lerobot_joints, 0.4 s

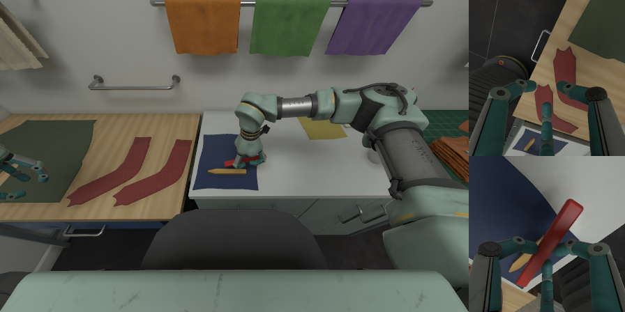R joints 90 21 -99 106 -122 98 41, 450 -46 483, 0 0 -100, -97 -25 0, 25, tips 0 -24 133, 16 10 132, -16 10 132. L joints -41 82 62 110 147 -142 -52, 301 547 601, 1 -1 -100, 53 85 0, 39, tips 0 27 147, 24 -14 147, -24 -14 147. Torso joints 344. Base. Head 0 52. Camera 100 2 970, 62 0 -79, 0 -100 0
{"right_j1.pos": 90.2, "right_j2.pos": 21.0, "right_j3.pos": -98.7, "right_j4.pos": 105.7, "right_j5.pos": -122.0, "right_j6.pos": 97.6, "right_j7.pos": 40.8, "right_grip.pos": 18, "right_thumb_x.pos": 0.0, "right_thumb_y.pos": -24.4, "right_thumb_z.pos": 132.5, "right_index_x.pos": 15.7, "right_index_y.pos": 9.9, "right_index_z.pos": 132.1, "right_middle_x.pos": -16.0, "right_middle_y.pos": 9.8, "right_middle_z.pos": 131.9, "left_j1.pos": -41.5, "left_j2.pos": 82.5, "left_j3.pos": 61.7, "left_j4.pos": 110.0, "left_j5.pos": 147.5, "left_j6.pos": -142.3, "left_j7.pos": -52.2, "left_grip.pos": 28, "left_thumb_x.pos": 0.0, "left_thumb_y.pos": 27.4, "left_thumb_z.pos": 146.6, "left_index_x.pos": 24.3, "left_index_y.pos": -13.7, "left_index_z.pos": 146.6, "left_middle_x.pos": -24.3, "left_middle_y.pos": -13.8, "left_middle_z.pos": 146.6, "t1.pos": 343.6, "forward.pos": 0.0, "left.pos": 0.0, "turn_left.pos": 0.0, "pan.pos": -0.1, "tilt.pos": 51.7}

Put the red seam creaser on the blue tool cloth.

{"right_j1.pos": 87.0, "right_j2.pos": 11.8, "right_j3.pos": -97.1, "right_j4.pos": 100.9, "right_j5.pos": -125.5, "right_j6.pos": 99.8, "right_j7.pos": 57.1, "right_grip.pos": 7, "right_thumb_x.pos": 0.0, "right_thumb_y.pos": -20.9, "right_thumb_z.pos": 130.5, "right_index_x.pos": 14.5, "right_index_y.pos": 6.6, "right_index_z.pos": 130.7, "right_middle_x.pos": -15.6, "right_middle_y.pos": 6.3, "right_middle_z.pos": 130.7, "left_j1.pos": -41.5, "left_j2.pos": 82.5, "left_j3.pos": 61.8, "left_j4.pos": 110.1, "left_j5.pos": 147.5, "left_j6.pos": -142.4, "left_j7.pos": -52.1, "left_grip.pos": 28, "left_thumb_x.pos": 0.0, "left_thumb_y.pos": 27.7, "left_thumb_z.pos": 146.7, "left_index_x.pos": 24.7, "left_index_y.pos": -13.5, "left_index_z.pos": 146.7, "left_middle_x.pos": -24.7, "left_middle_y.pos": -13.6, "left_middle_z.pos": 146.7, "t1.pos": 343.6, "forward.pos": -0.1, "left.pos": -0.1, "turn_left.pos": 0.0, "pan.pos": -0.1, "tilt.pos": 51.7}
